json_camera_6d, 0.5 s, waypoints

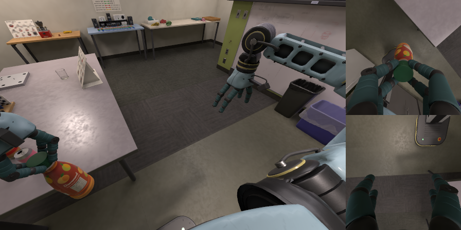R 234 -52 493, 0 71 70, -90 30 -31, 112, tips 19 -66 131, 19 66 131, -19 66 131, -19 -66 131. L -309 107 287, 0 71 70, 28 -67 69, 16, tips 18 16 130, 19 -16 130, -19 -13 130, -19 12 130. Base. Camera 1425, 0 -71 -71
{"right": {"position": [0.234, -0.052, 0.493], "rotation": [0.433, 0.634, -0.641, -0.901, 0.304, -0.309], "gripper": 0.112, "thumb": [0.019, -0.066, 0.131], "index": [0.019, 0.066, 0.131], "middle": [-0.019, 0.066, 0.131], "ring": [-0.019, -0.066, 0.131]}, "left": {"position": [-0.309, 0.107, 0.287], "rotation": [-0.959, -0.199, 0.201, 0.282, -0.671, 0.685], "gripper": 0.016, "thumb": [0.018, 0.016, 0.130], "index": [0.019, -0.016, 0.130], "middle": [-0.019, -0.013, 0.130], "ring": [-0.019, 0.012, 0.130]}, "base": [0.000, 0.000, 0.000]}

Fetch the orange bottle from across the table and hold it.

{"right": {"position": [0.234, -0.052, 0.493], "rotation": [0.434, 0.634, -0.640, -0.901, 0.305, -0.308], "gripper": 0.112, "thumb": [0.019, -0.066, 0.131], "index": [0.019, 0.066, 0.131], "middle": [-0.019, 0.066, 0.131], "ring": [-0.019, -0.066, 0.131]}, "left": {"position": [-0.308, 0.106, 0.285], "rotation": [-0.959, -0.200, 0.200, 0.282, -0.671, 0.685], "gripper": 0.000, "thumb": [0.017, -0.009, 0.116], "index": [0.023, 0.021, 0.104], "middle": [-0.014, 0.014, 0.115], "ring": [-0.014, -0.016, 0.114]}, "base": [0.000, 0.018, -0.005]}
